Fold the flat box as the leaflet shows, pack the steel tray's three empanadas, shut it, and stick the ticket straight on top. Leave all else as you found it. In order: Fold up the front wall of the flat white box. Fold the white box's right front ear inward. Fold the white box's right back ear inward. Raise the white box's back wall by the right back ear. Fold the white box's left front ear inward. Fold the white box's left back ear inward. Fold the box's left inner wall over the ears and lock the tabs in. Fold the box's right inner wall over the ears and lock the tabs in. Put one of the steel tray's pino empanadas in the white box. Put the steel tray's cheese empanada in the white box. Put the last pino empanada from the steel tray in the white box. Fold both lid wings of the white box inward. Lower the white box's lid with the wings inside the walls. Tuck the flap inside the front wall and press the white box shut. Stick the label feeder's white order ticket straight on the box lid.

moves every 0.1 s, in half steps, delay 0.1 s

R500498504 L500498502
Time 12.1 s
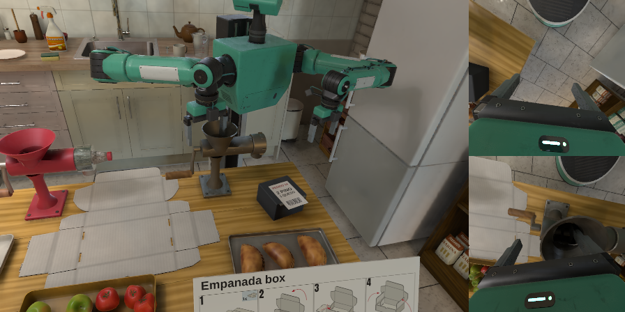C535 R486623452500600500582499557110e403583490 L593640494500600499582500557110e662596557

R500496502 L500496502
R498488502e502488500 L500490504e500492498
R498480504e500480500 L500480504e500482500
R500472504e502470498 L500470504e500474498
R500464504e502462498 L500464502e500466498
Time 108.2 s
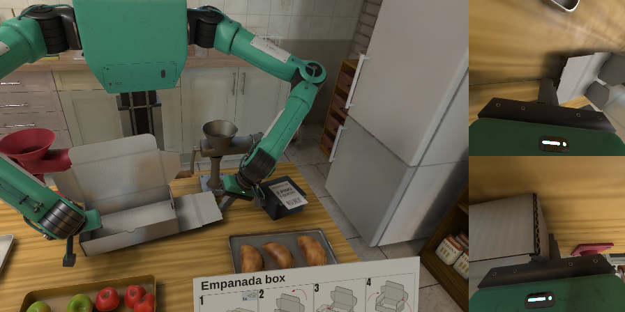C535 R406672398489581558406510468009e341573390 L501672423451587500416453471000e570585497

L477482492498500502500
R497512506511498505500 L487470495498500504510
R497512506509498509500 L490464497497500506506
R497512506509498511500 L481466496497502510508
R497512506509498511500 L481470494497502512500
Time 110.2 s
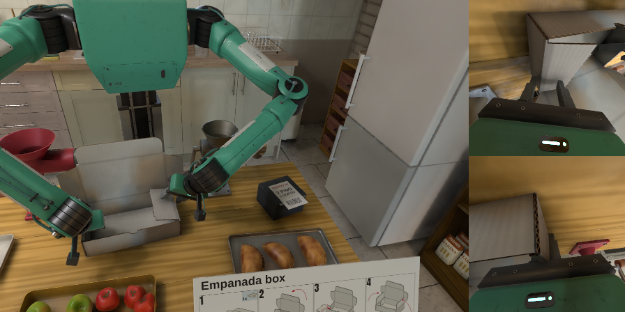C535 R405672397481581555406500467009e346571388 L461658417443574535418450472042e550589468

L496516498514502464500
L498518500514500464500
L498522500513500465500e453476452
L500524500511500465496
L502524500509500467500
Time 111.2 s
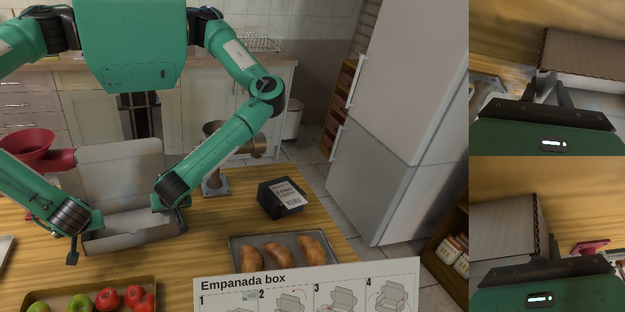C535 R405672398481581555406501467009e345571388 L460670418483585550405499469039e530583449

R494510505 L529510509
R492510505 L533506511500500498493
R490510503 L542506514
R484510502 L546506519503500494485
R480510500 L540508518
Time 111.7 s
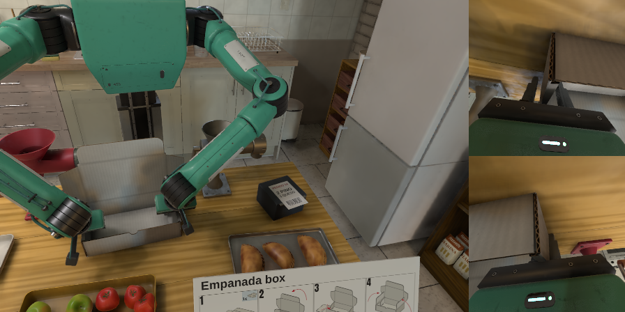C535 R406672398483581556405502468009e345571388 L462671417479585548405495468029e533584451

R472512497 L536510516505502489490
R467512495 L532510515505502487490
R465512493 L530508515507502487490
R463512494 L534506515507504485490
R461512492 L538504514506504483490
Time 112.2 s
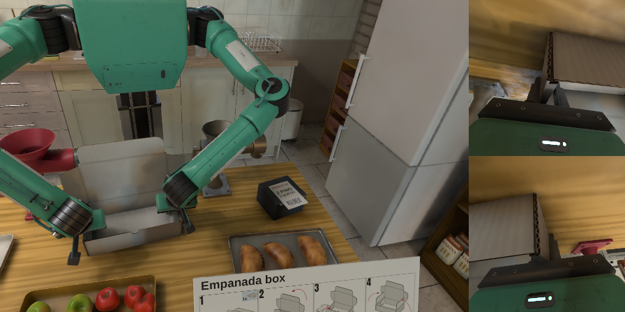C535 R407672398482581556405502468009e346572388 L462671418478585548406494467025e534584452

R459512492 L542504516
R457512490 L542502516506504483490
L544500516506502483490
L544500514506502483491
L537500510506502483483
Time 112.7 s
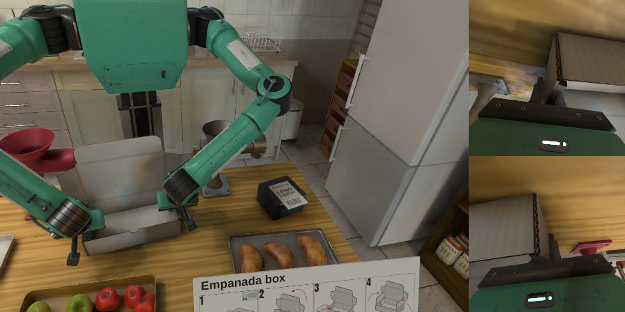C535 R406672398483580557406504467009e344572389 L464669419479585549406496467015e535583452

L537500510
L537500510503504488500
hold
hold
hold
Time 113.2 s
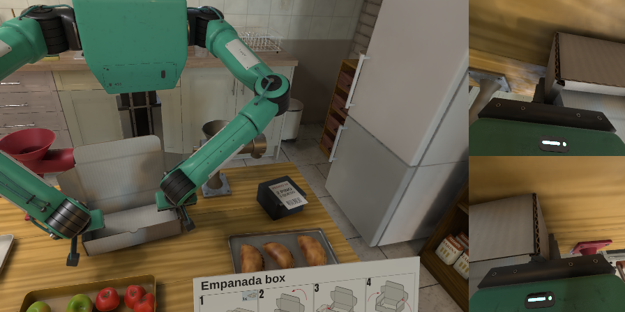C535 R406672398484580558406504467009e344572389 L463668419483585551406500467010e533581450

R465514495505502512508 L533512509504504496508
R474514497 L529520509508504497500
R482514500 L521524508510502499508
R488514501507502505508 L515524507512502499500
R488514503 L511524505512502499508
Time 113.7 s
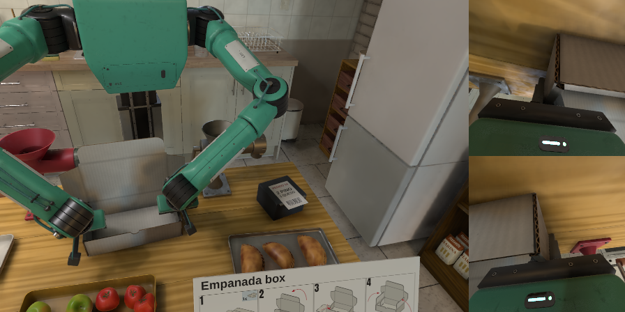C535 R406672398481581556405500467010e346572388 L464671419481583553406499467012e532584451

L506528503510502499500
L504534502510502501500
R488510501 L500538502512502503500
L500536502
L500536504516500502500
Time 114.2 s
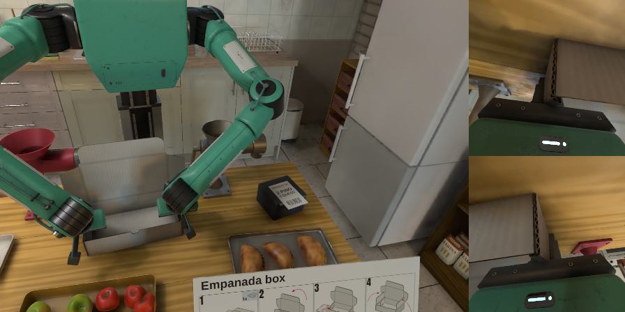C535 R406672398482581556405501468010e346573389 L464672418481582554405499468011e530586450

hold
hold
R490510501511500505490 L500524504512500501490
L502512504510500499500
R484510500 L506504503510500495500
R478510496e502508502 L511498505511500491500
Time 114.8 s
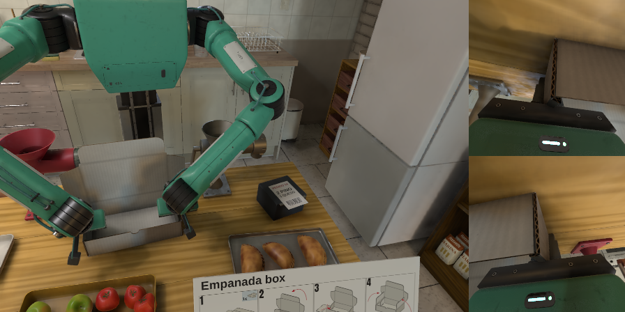C535 R406672398482581556405501468009e346573389 L464672418480582554405498468010e530586450

R471512495e500508502 L517494508513500489500
R465514493e496508502 L523492510511500485500
R461514492 L529494511511502485500
R459514490 L535496511511502485500
L537498512
